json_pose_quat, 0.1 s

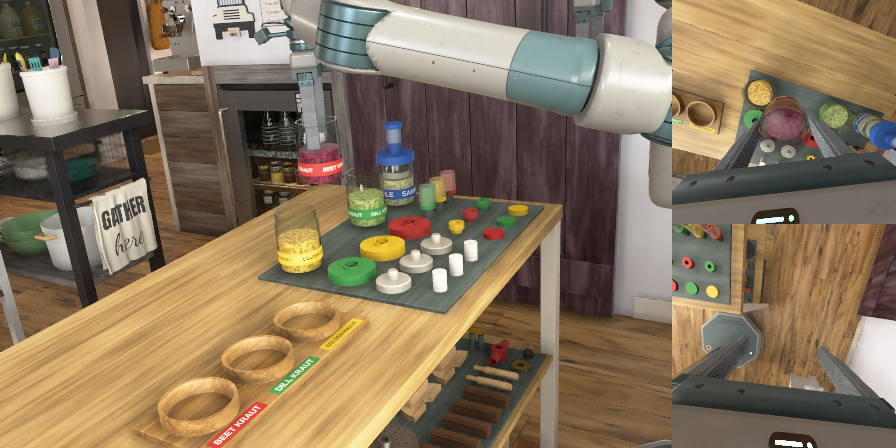R 348 -466 277, 0 0 -100, 0 -100 0, 128. L 707 145 248, 0 0 -100, 43 -90 0, 85. Base. Camera -35 1207 532, 53 -78 -34, -84 -53 -10
{"right": {"position": [0.348, -0.466, 0.277], "rotation": [0.001, -1.000, 0.000, 0.002], "gripper": 0.128}, "left": {"position": [0.707, 0.145, 0.248], "rotation": [0.000, -0.975, -0.222, 0.000], "gripper": 0.085}, "base": [0.000, 0.000, 0.000]}

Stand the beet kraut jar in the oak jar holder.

{"right": {"position": [0.348, -0.465, 0.278], "rotation": [0.000, -1.000, 0.000, 0.001]}, "left": {"position": [0.688, 0.219, 0.254], "rotation": [0.000, -0.975, -0.222, 0.001], "gripper": 0.076}}
